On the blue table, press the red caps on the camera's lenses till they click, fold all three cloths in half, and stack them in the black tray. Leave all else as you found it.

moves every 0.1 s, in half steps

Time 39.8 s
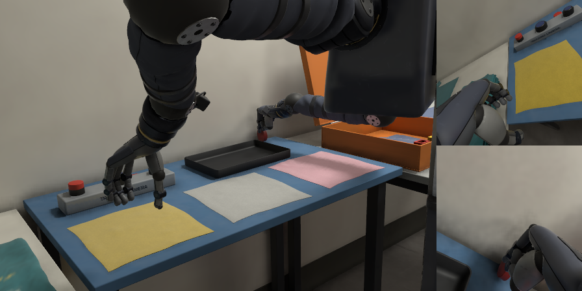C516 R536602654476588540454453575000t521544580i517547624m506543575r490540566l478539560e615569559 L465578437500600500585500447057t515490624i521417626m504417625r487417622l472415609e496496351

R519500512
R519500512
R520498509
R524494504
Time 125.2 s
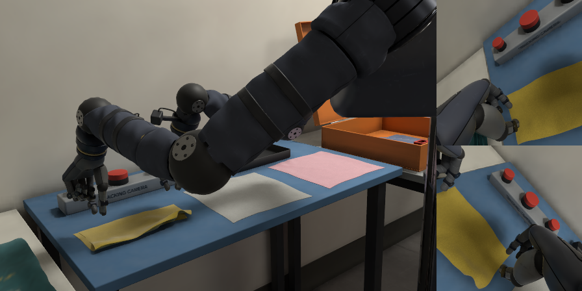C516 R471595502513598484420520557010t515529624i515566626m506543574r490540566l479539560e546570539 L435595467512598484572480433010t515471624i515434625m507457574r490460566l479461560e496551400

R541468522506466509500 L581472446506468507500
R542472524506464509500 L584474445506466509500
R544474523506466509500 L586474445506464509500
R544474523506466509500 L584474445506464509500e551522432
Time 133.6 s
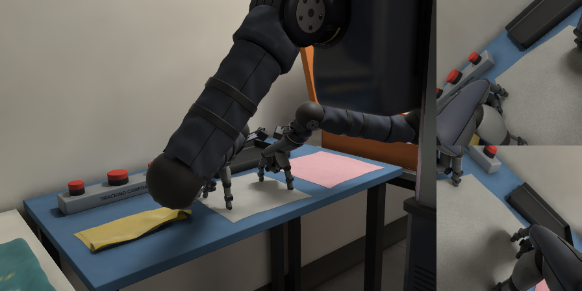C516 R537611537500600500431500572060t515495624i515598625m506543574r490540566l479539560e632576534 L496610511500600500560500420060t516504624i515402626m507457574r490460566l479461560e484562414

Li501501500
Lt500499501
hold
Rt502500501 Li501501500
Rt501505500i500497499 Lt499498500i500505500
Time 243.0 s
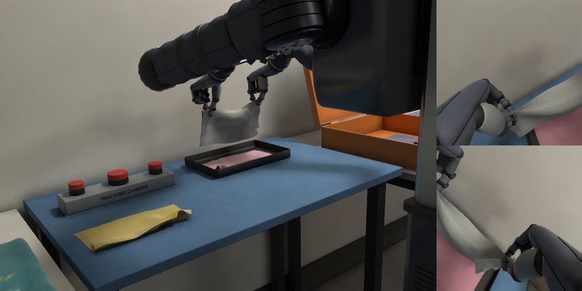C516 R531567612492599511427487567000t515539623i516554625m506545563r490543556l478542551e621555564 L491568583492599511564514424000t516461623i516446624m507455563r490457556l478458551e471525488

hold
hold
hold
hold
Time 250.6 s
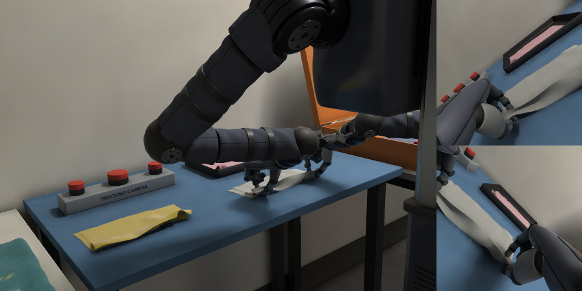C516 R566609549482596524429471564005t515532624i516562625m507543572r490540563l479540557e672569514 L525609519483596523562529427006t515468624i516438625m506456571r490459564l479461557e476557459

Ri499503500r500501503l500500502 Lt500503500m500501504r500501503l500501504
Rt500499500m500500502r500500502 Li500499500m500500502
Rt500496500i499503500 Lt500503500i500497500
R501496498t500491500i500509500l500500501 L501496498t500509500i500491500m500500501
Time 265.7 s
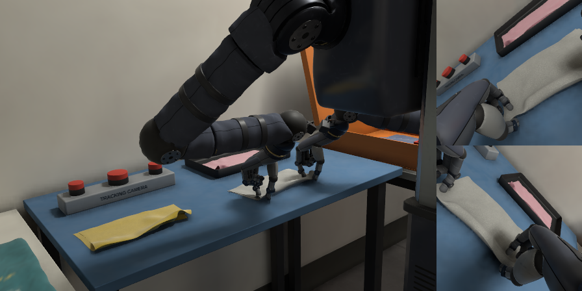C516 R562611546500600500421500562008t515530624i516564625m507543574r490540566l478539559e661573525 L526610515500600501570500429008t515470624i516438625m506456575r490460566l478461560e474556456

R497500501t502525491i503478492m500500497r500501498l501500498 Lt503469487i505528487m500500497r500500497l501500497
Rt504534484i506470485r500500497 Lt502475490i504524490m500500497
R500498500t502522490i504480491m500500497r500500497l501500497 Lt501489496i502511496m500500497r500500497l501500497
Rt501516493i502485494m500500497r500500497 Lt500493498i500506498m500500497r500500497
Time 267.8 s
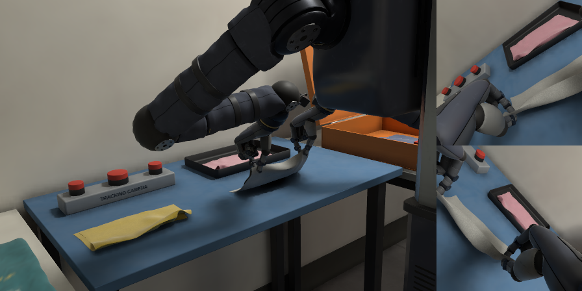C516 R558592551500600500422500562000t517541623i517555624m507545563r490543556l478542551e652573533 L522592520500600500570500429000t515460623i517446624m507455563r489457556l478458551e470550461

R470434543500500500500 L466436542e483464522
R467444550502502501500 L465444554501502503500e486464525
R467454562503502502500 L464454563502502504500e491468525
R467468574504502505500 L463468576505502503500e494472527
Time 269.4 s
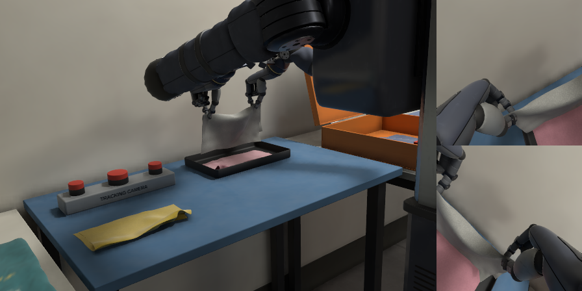C516 R529570615490599514427484567000t516541623i517555624m507545563r490543556l478542551e618557561 L490570587490599513564516425000t516460623i517446624m507455563r489457556l478458551e474530489

hold
R501500498
hold
hold
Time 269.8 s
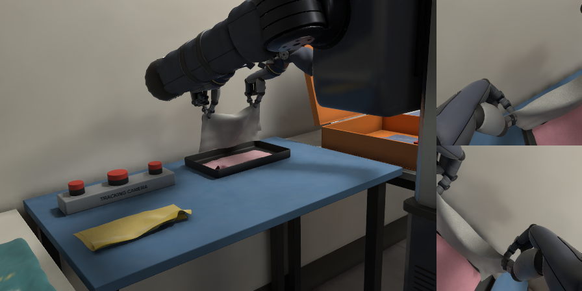C516 R529570616490598514427483567000t516541623i517555624m507545563r490543556l478542551e618557561 L490570587490598514564518425000t516460623i517446624m507455563r489457556l478458551e474530489

hold
hold
hold
hold
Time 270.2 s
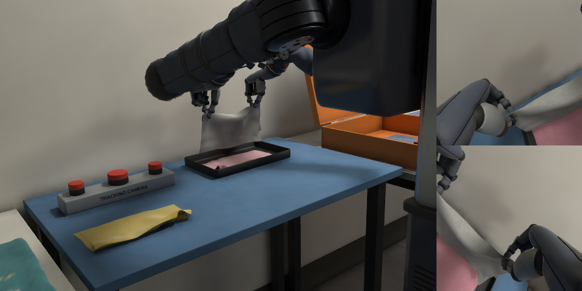C516 R529570616490598514427483567000t516541623i517555624m507545563r490543556l478542551e618557561 L490570587490598514564518425000t516460623i517446624m507455563r489457556l478458551e474530489

hold
hold
Rt501513495
hold
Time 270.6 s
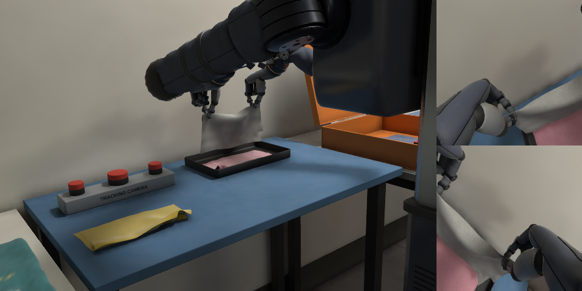C516 R529570616490598514427483567000t516541623i517555624m507545563r490543556l478542551e618557561 L490570587490598514564518425000t516460623i517446624m507455563r489457556l478458551e474530489

hold
hold
hold
hold
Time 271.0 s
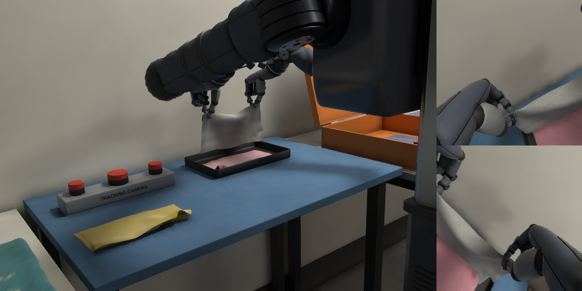C516 R529570616490598514427483567000t516541623i517555624m507545563r490543556l478542551e618557561 L490570587490598514564518425000t516460623i517446624m507455563r489457556l478458551e474530489

hold
hold
hold
hold
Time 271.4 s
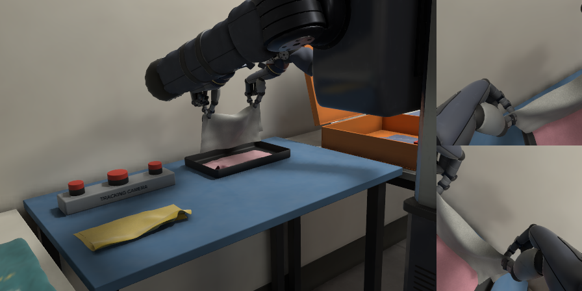C516 R529570616490598514427483567000t516541623i517555624m507545563r490543556l478542551e618557561 L490570587490598514564518425000t516460623i517446624m507455563r489457556l478458551e474530489

hold
hold
hold
hold
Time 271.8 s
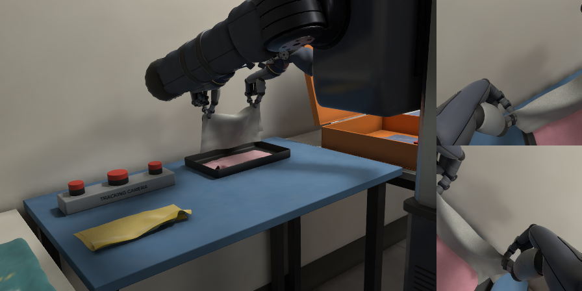C516 R529570616490598514427483567000t516541623i517555624m507545563r490543556l478542551e618557561 L490570587490598514564518425000t516460623i517446624m507455563r489457556l478458551e474530489

hold
hold
hold
hold
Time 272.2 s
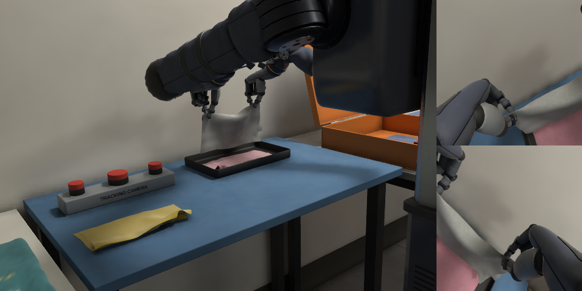C516 R529570616490598514427483567000t516541623i517555624m507545563r490543556l478542551e618557561 L490570587490598514564518425000t516460623i517446624m507455563r489457556l478458551e474530489

hold
hold
hold
hold
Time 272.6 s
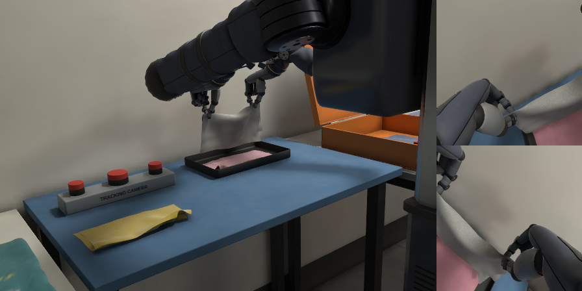C516 R529570616490598514427483567000t516541623i517555624m507545563r490543556l478542551e618557561 L490570587490598514564518425000t516460623i517446624m507455563r489457556l478458551e474530489

hold
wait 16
R490500515504500505500 L489500514505500503500
R478502531509500508500 L475500531510500507500
R465502547515500510500 L465504547515500510500
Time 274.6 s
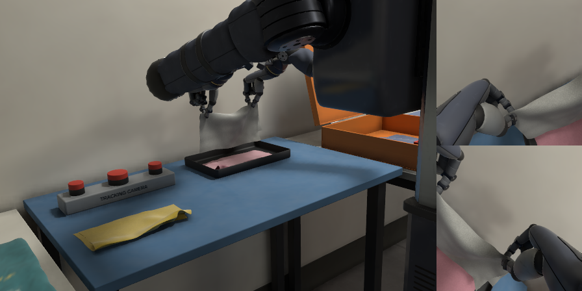C516 R526570619487598518428478566000t516541623i517555624m507545563r490543556l478542551e617557561 L487570590487598518563522426000t516460623i517446624m507455563r489457556l478458551e474531490

R458504558518500512500 L459504557517500514500
R455504562519500515500 L455504562519500515500e519498522
R458504558519500515500 L456504560520500513500e519496522
R468510546517500511500 L466510545517500511500
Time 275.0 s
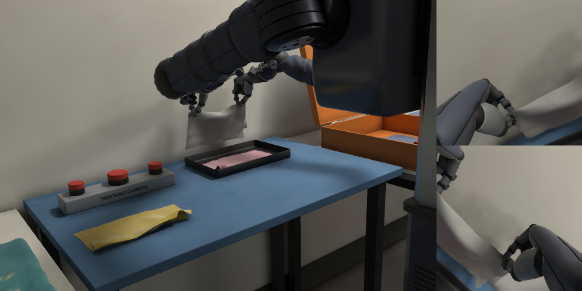C516 R516571633478593530431463562000t516541623i517555624m507545563r490543556l478542551e610554562 L477571604478593530560537430000t516460623i517446624m507455563r489457556l478458551e478531494

R479520529512500508500 L480518527512500508500
R490528512 L491528511507500504500
R500534500 L500534500
R510536488 L510536488500500500500
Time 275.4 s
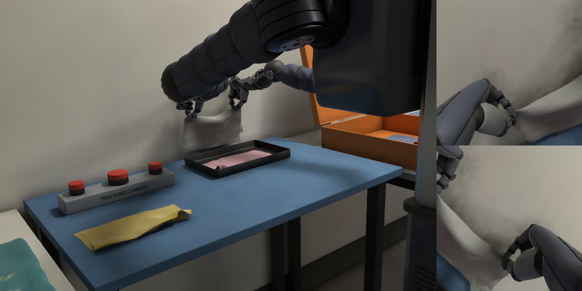C516 R513576637475590535432458560000t516541623i517555624m507545563r490543556l478542551e607555561 L474577607475590535559543432000t516460623i517446624m507455563r489457556l478458551e482534495

R517532478498502499500 L517532478498500499500
R524526470497502498500 L521526468497500498500
R526522464497500498500 L526522464495500497500
R527522462495500497500 L527522462495500497500
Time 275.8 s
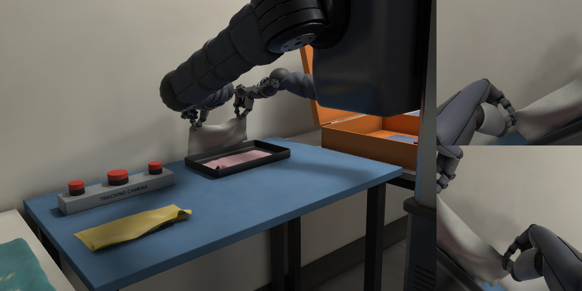C516 R518583630476591533432460561000t516541623i517555624m507545563r490543556l478542551e613561557 L479583601476591533560540431000t516460623i517446624m507455563r489457556l478458551e480538491

R527522462493500496500 L527520462495500497500e489508481
R528522464495500497500 L527522462495500497500e489508481
R528520464495500497500 L527520462495500497500e490512482
R528520461495500497500e535516487 L529520462495500497500e493514481
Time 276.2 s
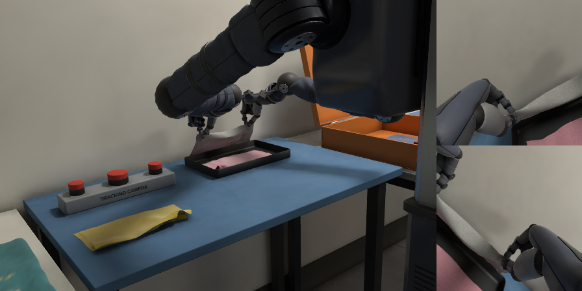C516 R524588622478593530431464563000t516541623i517555624m507545563r490543556l478542551e620566552 L485588593478593530560537429000t516460623i517446624m507455563r489457556l478458551e478541487

R528518461495500497500 L528518461495500497500e493512481
R528520461495500497500 L528520461495500497500
R527520462495500497500 L527520462495500497500
R526522464495500497500 L526524464495500497500
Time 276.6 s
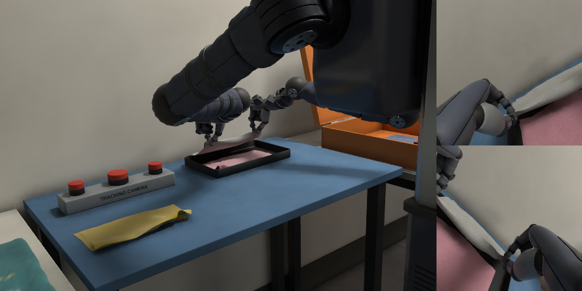C516 R530592613481594527430468564000t516541623i517555624m507545563r490543556l478542551e627569549 L491592584480594526561533428000t516460623i517446624m507455563r489457556l478458551e477544483

R524526466495500497500 L525526469495500497500
R522534469496500495500 L522532469493500496500
R519536474494500494500 L520536473493500496500
R517536478493498496500 L518536476493500496500e503510492
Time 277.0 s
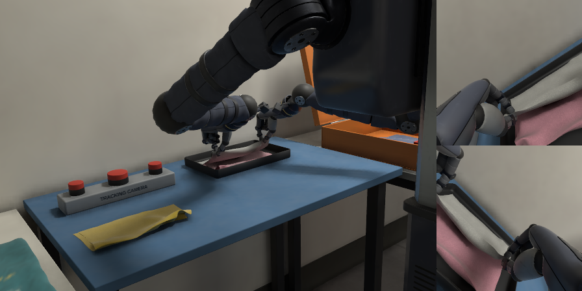C516 R536599606484596523429472565000t516541623i517555624m507545563r490543556l478542551e632572544 L496599577483596522562528427000t516460623i517446624m507455563r489457556l478458551e478548479

R515532481493498496500 L516532479496500495500e502506494
R512528482493500496500 L511528483496500495500
R510522485495500497500 L510524485493500496500
R505514492497500498500 L505512492
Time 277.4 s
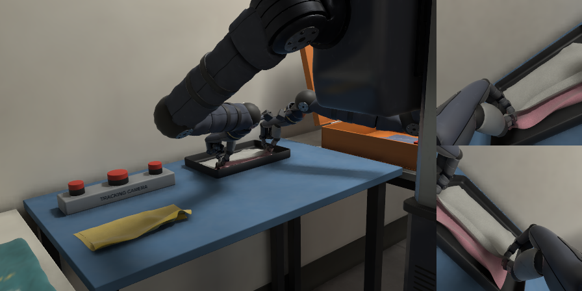C516 R539605602486597519428477566000t516541623i517555624m507545563r490543556l478542551e634573542 L499606573487597518563523426000t516460623i517446624m507455563r489457556l478458551e478549478

R502504497
L500500500
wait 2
Rt501510496i502490496m500500501r500500501l500500501 Lt501490496i502509496m500500501r500500501
Rt500501499i500498499m500500502r500500503 Lt500498499i500501499m500501505r500502504l501502503
Rt499492501i499506501m500499507r500498508l501498505 Lt500507501i499493501m500501509r500502508l501501505
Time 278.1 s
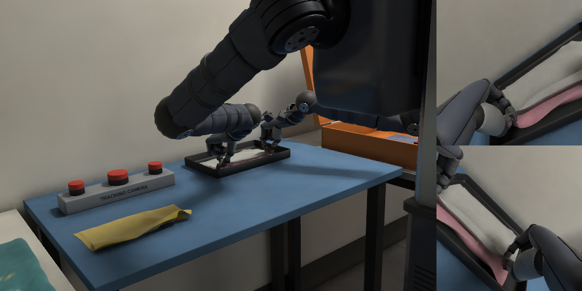C516 R539606602487598518428478566000t516541623i517556624m507545564r490543557l478542552e634573542 L499606573487598518563522426000t516460623i517446624m507455564r490458557l478459552e478550478

Rt499489501i498508501m499499510r500498508l501498507 Lt499510502i498491502m500501509r500502508l501502507
Rt499489501i498508501l501498506 Lt499510502i498491502
Rt500495501i499504501m500500505r500499503l500499504 Lt499505501i499496501r500501503l500501503
Ri500501500m500500502l500500502 Lm499500502
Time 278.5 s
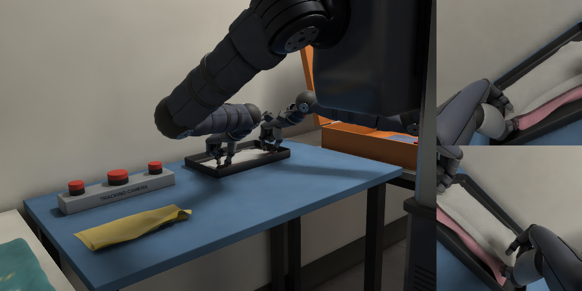C516 R539606602487598518428478566009t515530624i515564626m506543574r490540566l478539559e634573542 L499606573487598518563522426008t515470625i515436626m507456574r490460566l479461559e478550478

Rt500499501i500501500 Lt500499500i500501500
R500498500t500496500i500504500 L500498500t500505500i500496500l500500501
R500496500t500499500i500501500 L501496498t500502500i500498500
R501494498t500494500i500506500 L501494498t500508500i500493500
R501494498t500495500 L501494498
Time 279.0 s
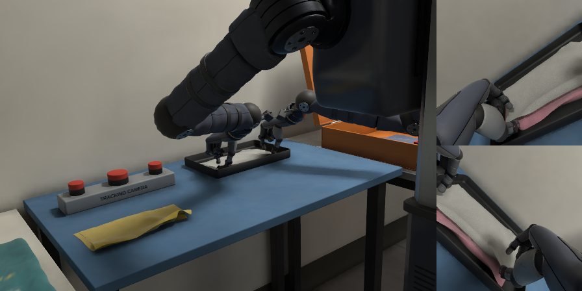C516 R539605602487597518428478566013t515527625i515566625m506543574r490540566l478539560e635573542 L500606573487598518563522426013t515473625i515434626m506456575r490460566l478461560e478549478

R501496498t500495500 L501494498
hold
hold
hold
R503498499 L501498498
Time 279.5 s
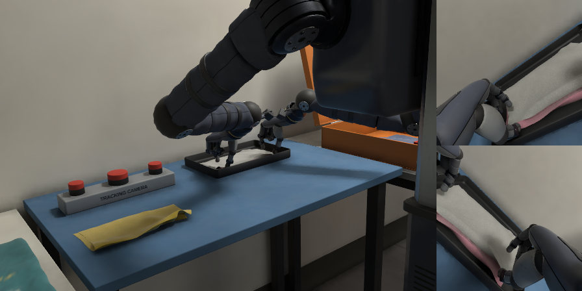C516 R539605601487597518428478566019t515522625i515571626m506543574r490540566l478539560e635572542 L500605572487598518563522426020t515478625i515429626m506456575r490460566l478461560e478549478

R506486494502500501500 L503486495502500501500
R507474490t500505500i499496500 L507474490
R504468493498500499500t500506500i499495500 L506466483
R500470500495500497500t500506500i500495500 L505462477
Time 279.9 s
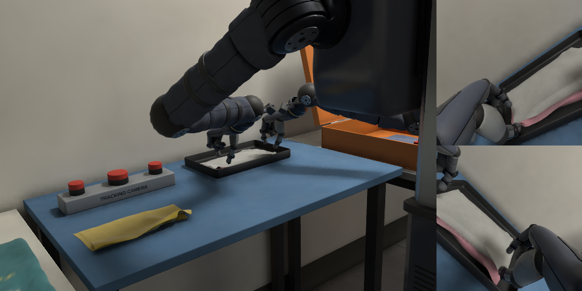C516 R540599600487598517428479566013t515527625i515567626m506543574r490540566l478539560e636572542 L501599569486597519563523426020t515478625i515429626m506456575r490460566l478461560e476548477

R492472512489500491500t501505499i501494499 L498456470495500497500
R486476522483500486500t501515495i502484495m500500497r500501498l501500498 L491452463492500495500e469474482
R484478525480500487500t500504499i500495499m500501500r500501500l501500500 L489454462492500495500e469472482
R485480524483500489500t500509498i501491498m500500498r500500498l501500498 L491460466492500495500
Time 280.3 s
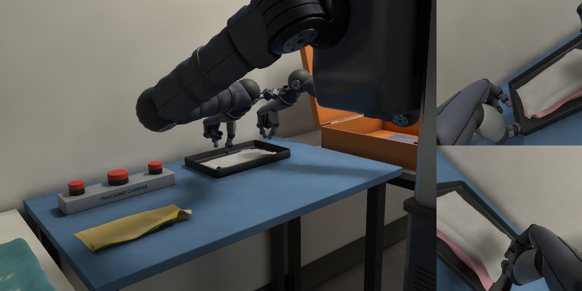C516 R538594604496600505427493568000t516536622i516557623m506544573r490541565l479539559e629568550 L500589561490599514564517425020t515478625i515429626m506456575r490460566l478461560e470544473

R491482518487500491500t499492503i498508503m500500502r500500501l500500501 L496470473493500496500
R495488511492500495500i499507502 L496478483495500497500
R498494506498500496500 L498488492
hold
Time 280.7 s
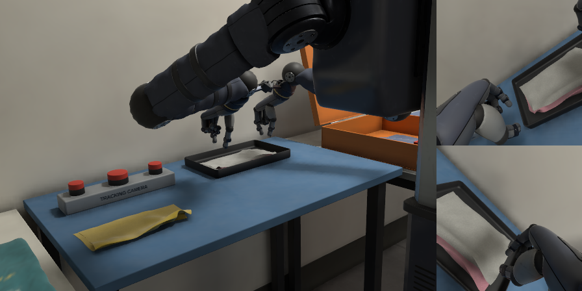C516 R537592606500600500427500568008t515530625i515563625m506544574r490540566l479539560e624564554 L499585558492599511564514425020t515478625i515429626m506456575r490460566l478461560e468541470

R500500500500500500500
hold
R500502500498500499500
R497508505495498497500
R493514510492494495500
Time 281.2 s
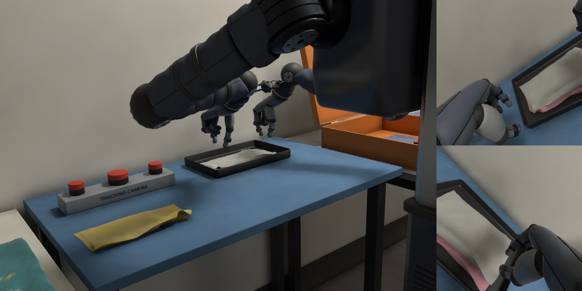C516 R536593607502600498426503567009t515529625i515564625m506544575r490540566l479539560e623564555 L499585558492599511564514425020t515478625i515429626m506456575r490460566l478461560e468542470

R489520517487492491500
R487528520483490489500
R488528523482488488500
R490528520483490489500
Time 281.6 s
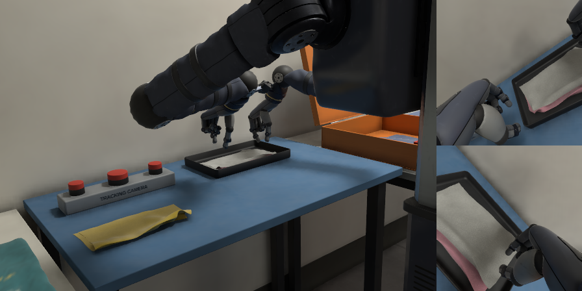C516 R534599611511598485422518560009t515529625i515564625m506544575r490540566l479539560e614559559 L499585558492599511564514425020t515478625i515429626m506456575r490460566l478461560e468542470

R492524512488494492500
R496522507493496496500
R500522504
R499524502500498500500
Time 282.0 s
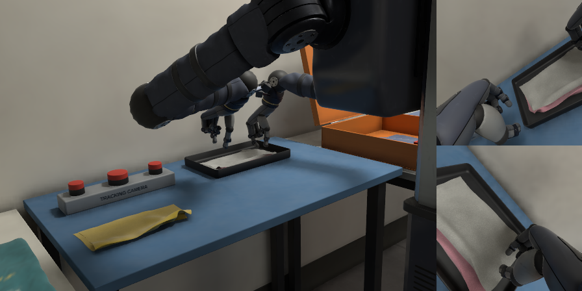C516 R533604612515597481421523556009t515529625i515564625m506544575r490540566l479539560e609556561 L499585558492599511564514425020t515478625i515429626m506456575r490460566l478461560e468542470

R500524500
R500520500
R500512500
R500504500
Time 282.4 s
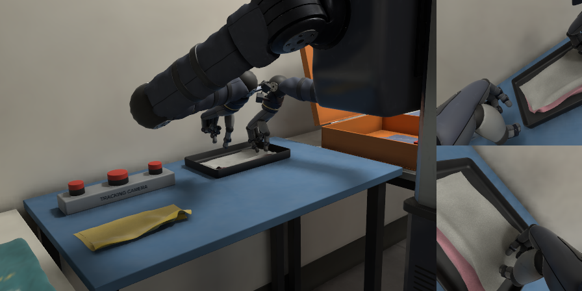C516 R533608612514597481420523556009t515529625i515563625m506544575r490540566l479539560e608556560 L499585558492599511564514424020t515478625i515429626m506456575r490460566l478461560e468542470

hold
hold
R490502505i499502500
R482502510
R475500513
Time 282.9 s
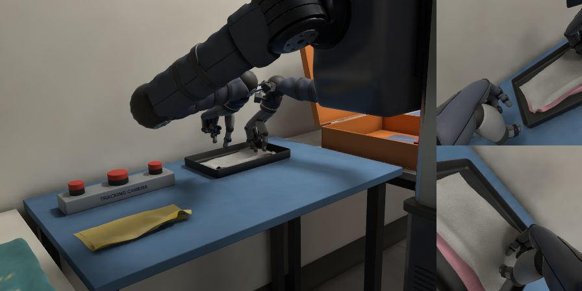C516 R531608613514597481420523556009t515529625i515563625m506544575r490540566l479539560e606555561 L499585558492599511564514425020t515478625i515429626m506456575r490460566l478461560e468542470

R475500513i499503501
R478500512i499504501
R483500508
R491502503
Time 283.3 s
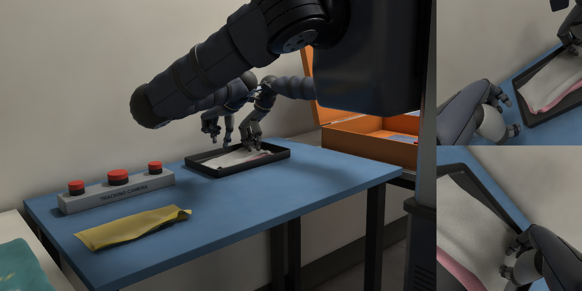C516 R527608616515597481420523556009t515529625i515563625m506544575r490540566l479539560e600551561 L499585558492599511564514425020t515478625i515429626m506456575r490460566l478461560e468542470

Ri499504501
hold
hold
hold
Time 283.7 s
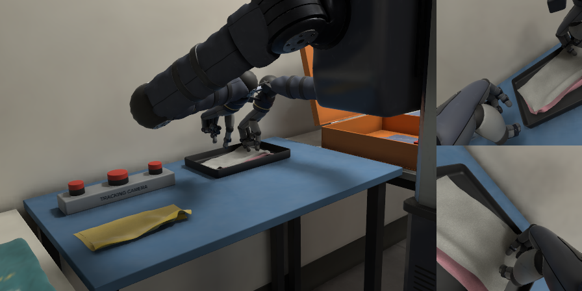C516 R526608616514597481420523556009t515529625i515564626m506544575r490540566l479539560e599550561 L499585558492599511564514425020t515478625i515429626m506456575r490460566l478461560e468542470

R513502494i499504500
R528502487
R533504486i500502500
R530504486i500501500
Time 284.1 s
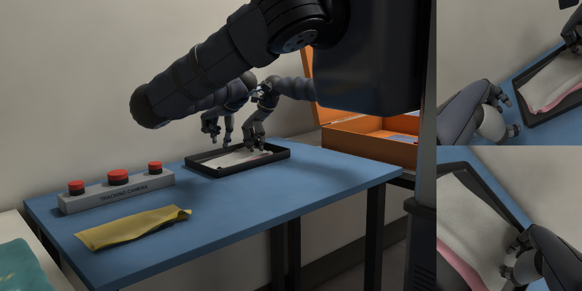C516 R530608614514597481420522556011t515529625i515567626m506544575r490540566l479539560e605554561 L499585558492599511564514425020t515478625i515429626m506456575r490460566l478461560e468542470

R520504491
Ri500499500
hold
hold
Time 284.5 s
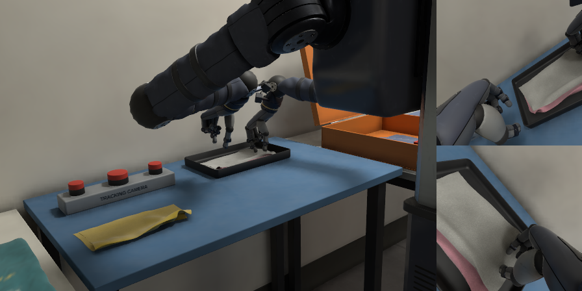C516 R532608613514597481420522556010t515529625i515565625m506544575r490540566l479539560e608556560 L499585558492599511564514425020t515478625i515429626m506456575r490460566l478461560e468542470

R503488499
R503474499i499500500
R505462503i500499500
R512458503
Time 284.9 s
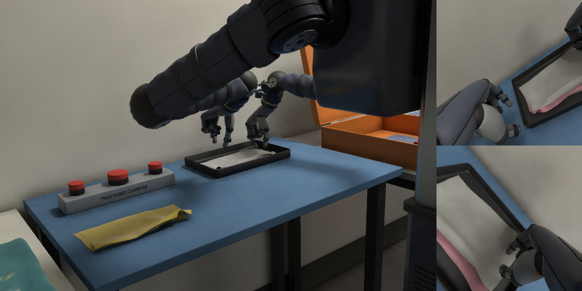C516 R533603613514597481420523556010t515529625i515565626m506543574r490540566l479539560e609555561 L499585558492599511564514424020t515478625i515429626m506456575r490460566l478461560e468542470

R524464506
R532474509
R531484511
R522488507
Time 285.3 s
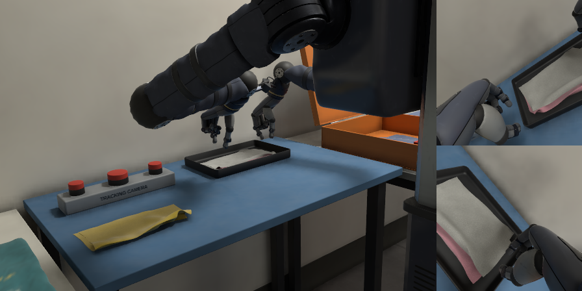C516 R539597615514597481420523556010t515529625i515565626m506543574r490540566l479539560e614555563 L499585558492599511564514424020t515478625i515429626m506456575r490460566l478461560e468542470

R511494505
R502498501
hold
hold
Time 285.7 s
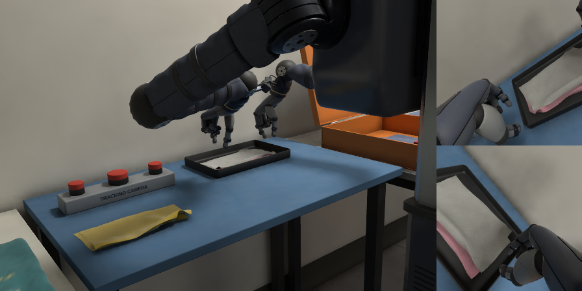C516 R540596615514597481420523556010t515529625i515565626m506543574r490540566l479539560e615554563 L499585558492599511564514425020t515478625i515429626m506456575r490460566l478461560e468542470

R490506508
R482514517
R475522524
R474526526
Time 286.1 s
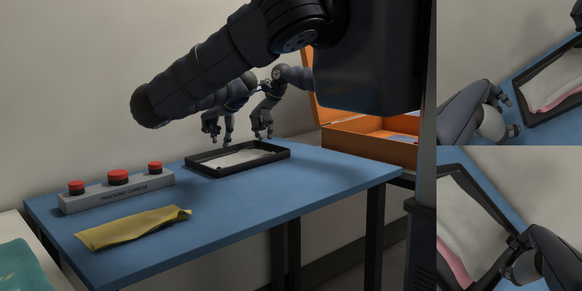C516 R536600619515597480420523556010t515529625i515565626m506543574r490540566l479539560e609552564 L499585558492599511564514425020t515478625i515429626m506456575r490460566l478461560e468542470

R479526517
R489522510
R494522506
R496522502
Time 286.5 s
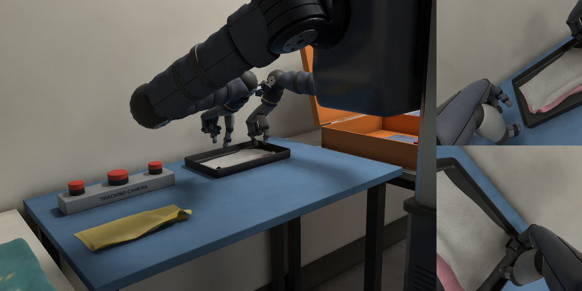C516 R533605622515597481420523556010t515529625i515565626m506543574r490540566l479539560e604549564 L499585558492599511564514425020t515478625i515429626m506456575r490460566l478461560e468542470

R499522502
R500520500
R500512500
hold
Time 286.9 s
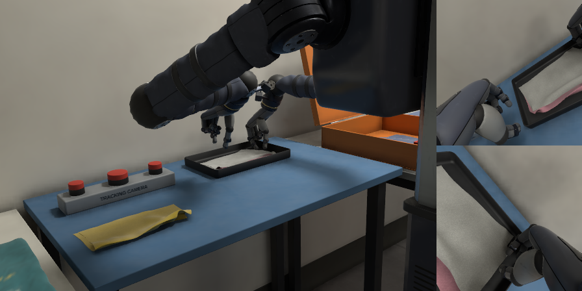C516 R533608622514597481420523556010t515529625i515564625m506543574r490540566l479539560e603550563 L499585558492599511564514424020t515478625i515429626m506456575r490460566l478461560e468542470

hold
hold
R488502507
R476502515
R472500518
